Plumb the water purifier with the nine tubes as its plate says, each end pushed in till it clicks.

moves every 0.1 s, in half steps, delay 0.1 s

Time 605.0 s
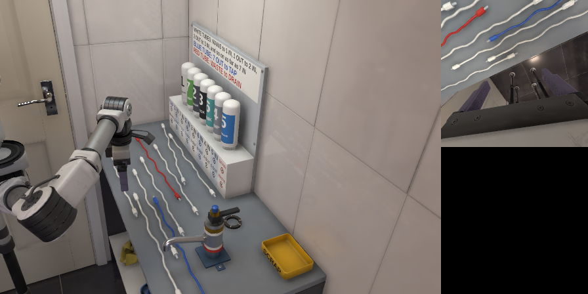C531 R435675486500600499523499403110e419635399

hold
R500496500
R500484500e500486500
R500470500e500468500
R500456500e500454500
R500446500e500450500
R500442500e499450502
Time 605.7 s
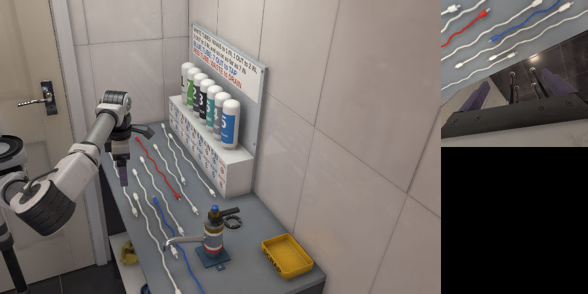C531 R435670486500600499523499403110e419629399

R500448500e499454502
R500460500e500460500
R500462500e500460500
R500462500e500460500
R500460500e500460500
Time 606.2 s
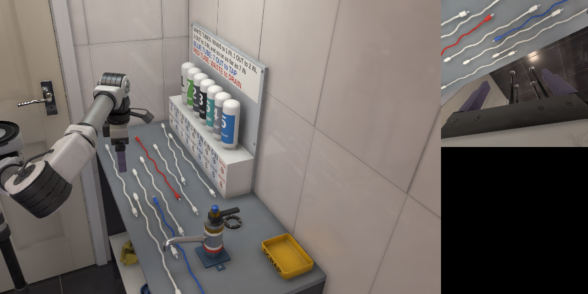C531 R435657485500600499523499403110e419618399

R500460500e500460500
R500460500e500460500
R500462500e500460500
R500470500e501464498
R500484500e501474498
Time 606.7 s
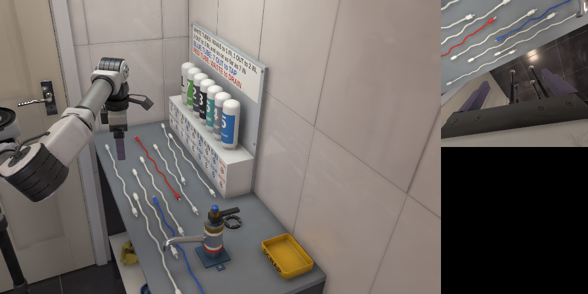C531 R435647485500600499523499403110e419608399

hold
R500500500
hold
hold
hold
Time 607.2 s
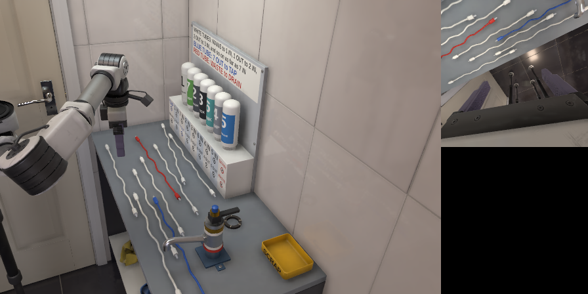C531 R435645486500600499523499403110e419604399

B499501501
B496506508
B489515520
B482525533
B476532542
B474536547
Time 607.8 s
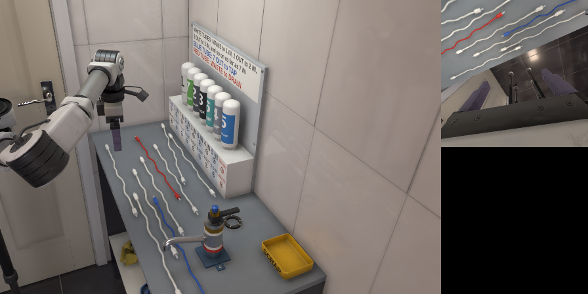C531 R426645499500600499529499404110e414604415

B473536548
B475534545
B479528538
B485520527
B492510514
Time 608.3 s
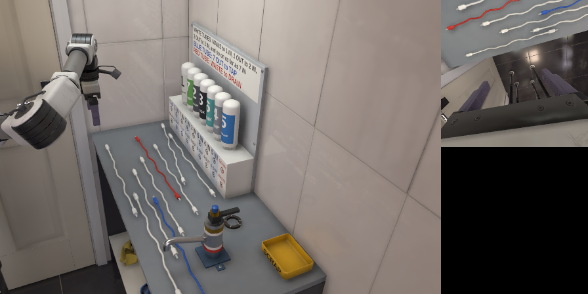C531 R402645529500600499543499410110e404604440

hold
hold
hold
hold
hold
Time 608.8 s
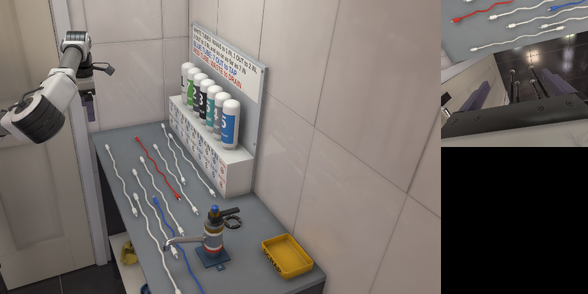C531 R398645532500600499545499411110e401604444

hold
hold
R497500501
R492502503504504506500
R480504508507512512500e495502491
R469506514513520519500e490502484
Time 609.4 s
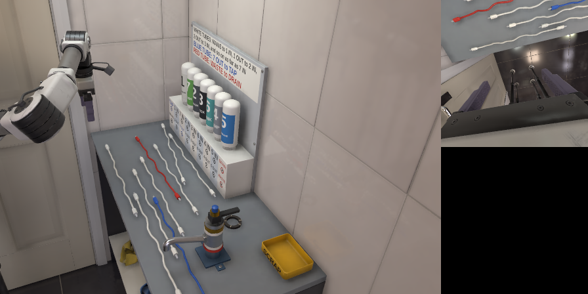C531 R396646533498600501543502410110e401605444

R457504521516528527500e487502481
R445498527520536538500e487510476
R437490534522546548500e483512470
R432478541524554558500e479514466
R431464547522564566500e476516462
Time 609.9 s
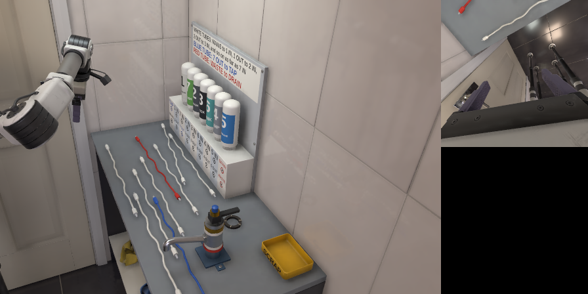C531 R383645540471593521509524403110e397607437

R438444552521572576500e471518458
R453424557518580588500e467520453
R476408560516584601500e462522453
R504394557514586611500e460522454
R539386549510588620500e456522453
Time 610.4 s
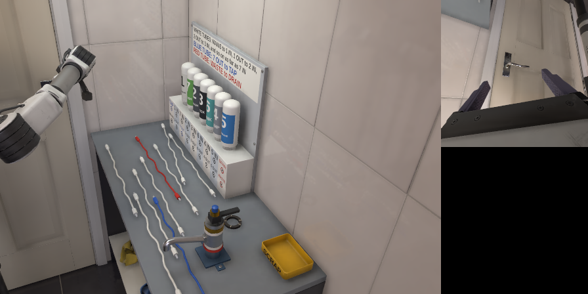C531 R372628554444553564432514428110e389610427

R573388537507588630500e453524454
R606398519508586637500e451528455
R636418498510582642500e448528455
R656446474514578644500e445526458
R665480452516574643500
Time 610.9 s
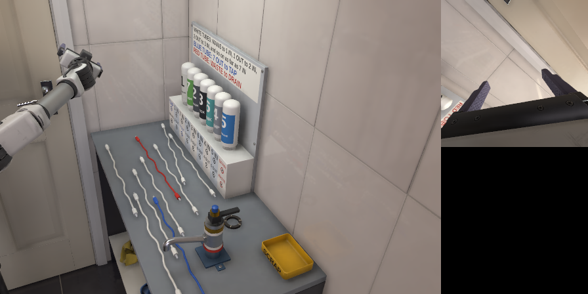C531 R391605560474502597427434482110e379615418

R662512433519570642500
R648542417522566636500
R628568408524562631500
R604588403524558622500
R577598404525554611500
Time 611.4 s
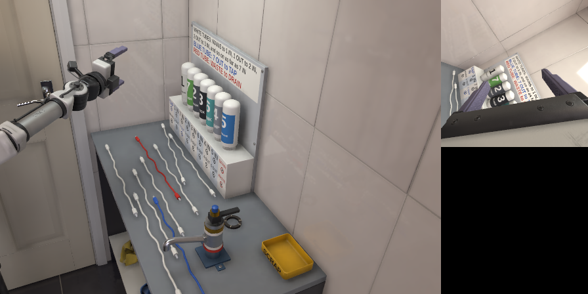C531 R429609543541496591530406483110e365620409

R553600408522552599500
R530596419521546587500
R513588431518540575500
R501576443515532562500e471508491
R495560455510526549500e478502494
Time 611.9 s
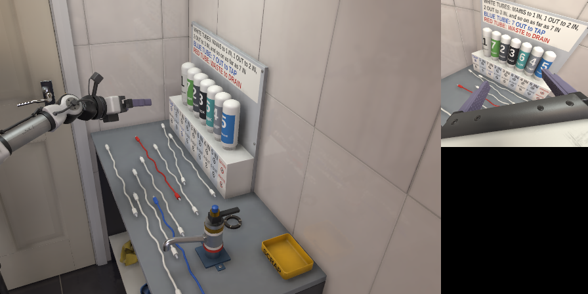C531 R442633522566528569574462445110e354624405

R493544468505520536500e486502496
R493528481503512521500e492502498
hold
hold
R500500500500500500500
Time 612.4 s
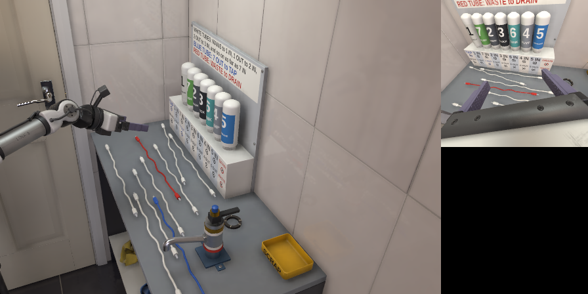C531 R440643514566543561572486432110e351625404

hold
hold
R501498507500500500460
R502498519500498500460
R500500547496492503460
R500502575494482508500e575464529
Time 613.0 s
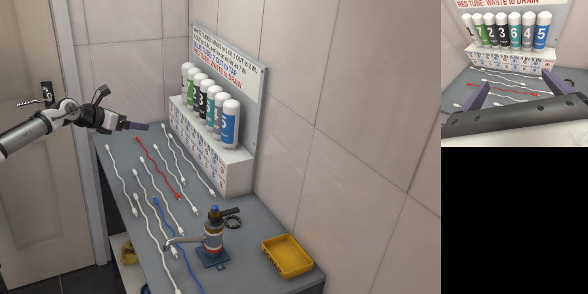C531 R440643518565544562573486433103e355625405

R500502606490472513460e605444550
R503500625486464516460e622440569
R500500635484460515460e630452586
R499502637482460514463e629470597
R499510637482460514500e626488608
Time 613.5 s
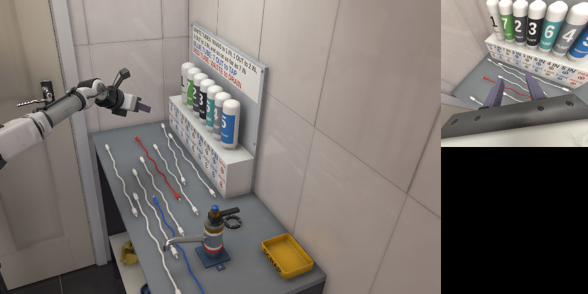C531 R440644545541557571589489456038e378614418

R498520634481460513500e619504618
R500542626480458510500e608524622
R500562617479458508500e595538622
R499588599480458506500e578548616
R498606583478460505500e561554609
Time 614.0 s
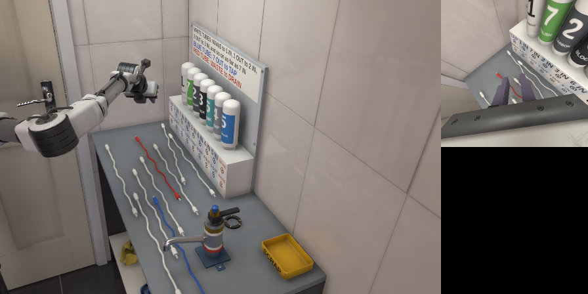C531 R440653577509572568600494493023e407616447

R498620561479460503500e547560597
R498626546478458500500e535558590
R499632530479458499500e526558581
R499630521479460499500e519560576
R499616511481466498500e512550563
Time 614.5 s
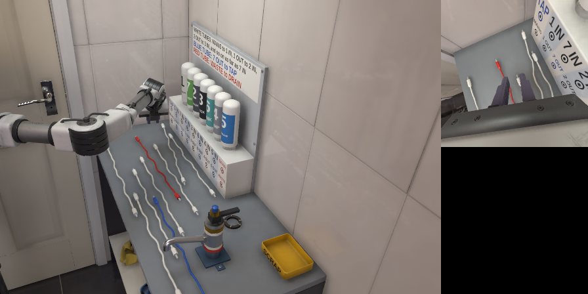C531 R440687591484585550594499533023e420634476

R498594504486474498500e507538550
R499562502492486498500
R500534500496494498500
R500514500
hold
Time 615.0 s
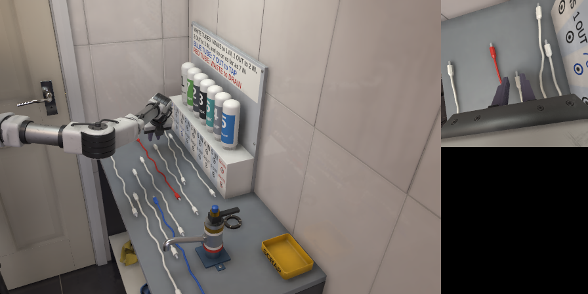C531 R440702591479588541589500545023e420641483

R500500500
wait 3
R504506495
R508514493498502499500
R511526490
R511532492498502499500
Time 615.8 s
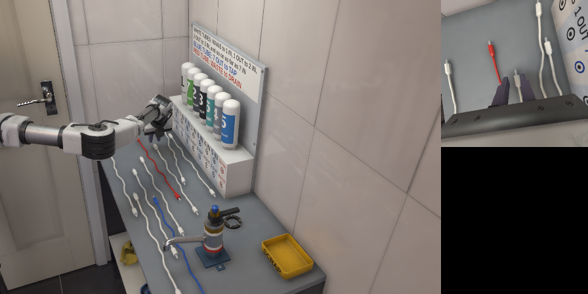C531 R441704590480589541590500544023e420642482

R507536494
R503532499e499510502
R500522500
R500514500
hold
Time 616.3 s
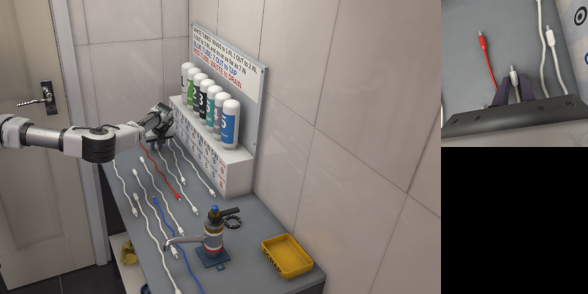C531 R442711589480589541590500544023e420645483

hold
hold
R500504500500500500477
hold
hold
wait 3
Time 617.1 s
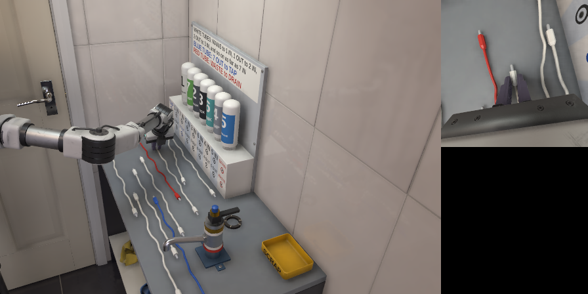C531 R442711589480589541590500544012e420645482

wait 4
R502494501
R500480500
R499450502
R497422501e503460495
R496392500e502442492
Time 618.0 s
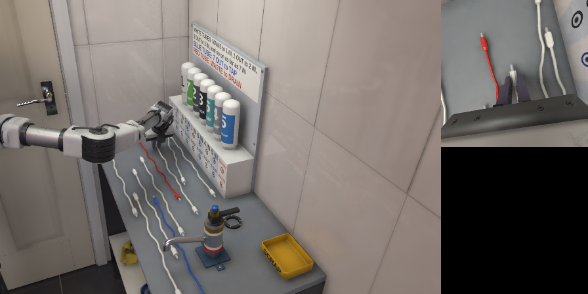C531 R442705589480589541590500544012e420641482

R492372498e499430493
R489360499e496424494
R480366500502506501500e494428490
R470370499502524501500e488422474
R458386496500542500500e480414464
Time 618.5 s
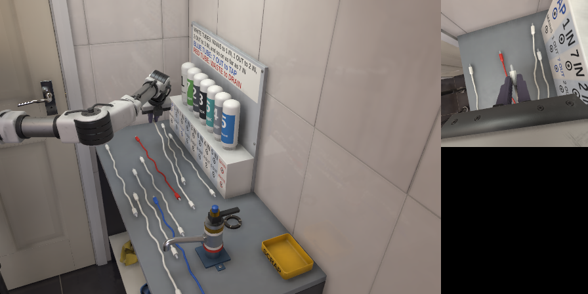C531 R439676589481589542591500542012e420626480

R434416495500554500500e473412459
R421450503502556501500e471418468
R450480527502552501500e488456503
R498496555501548503500e503482546
R549506574501552503500e513504575
